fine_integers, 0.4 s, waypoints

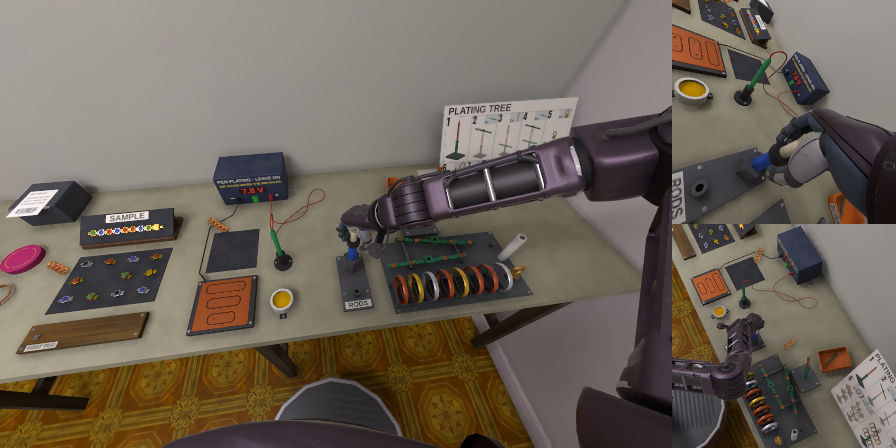R 435 8 126, 0 0 -100, 59 80 0, 32, tips 13 17 104, 20 62 105, 6 62 106, -8 34 55, -18 33 50. Base. Head 7 51. Camera 127 7 562, 63 8 -78, 13 -99 0
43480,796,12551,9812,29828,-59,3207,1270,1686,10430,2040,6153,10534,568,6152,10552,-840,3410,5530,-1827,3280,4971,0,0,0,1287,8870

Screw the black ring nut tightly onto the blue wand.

43636,854,12588,17718,25923,7,2154,1256,1892,10432,2040,5274,10533,574,5740,10470,-844,3409,5535,-1810,3291,4976,-15,12,2,1285,8870
